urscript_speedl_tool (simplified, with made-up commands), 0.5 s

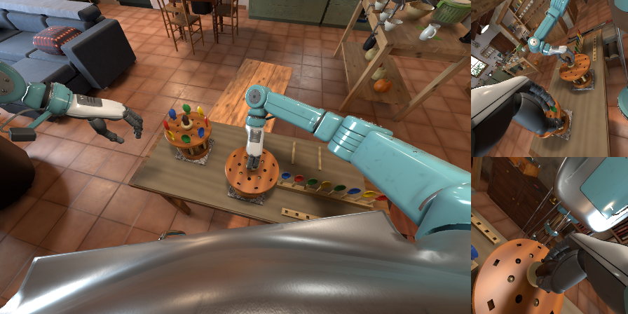R 68 525 310, 0 100 -1, -19 -1 -98, 32, tips 15 23 124, 22 70 125, 4 70 125. L -296 357 286, 0 100 0, -86 0 -50, 28, tips 15 -25 125, 22 -68 126, 4 -68 125. Base. Camera 782, 0 85 52, 100 0 0

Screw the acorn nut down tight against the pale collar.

right: speedl(in_tool([0.000, -0.001, -0.001, 0.01, -0.01, -0.02]), a=5)
right: rq_move(191)
right: set_thumb([0.000, 0.010, 0.000])
right: set_index([0.000, -0.008, 0.000])
right: set_middle([0.000, -0.010, 0.000])
left: speedl(in_tool([0.000, 0.000, 0.000, 0.00, 0.00, 0.00]), a=5)
left: rq_move(180)
left: set_thumb([0.000, 0.000, 0.000])
left: set_index([0.000, 0.000, 0.000])
left: set_middle([0.000, 0.000, 0.000])
set_base([0.000, 0.000, 0.000])
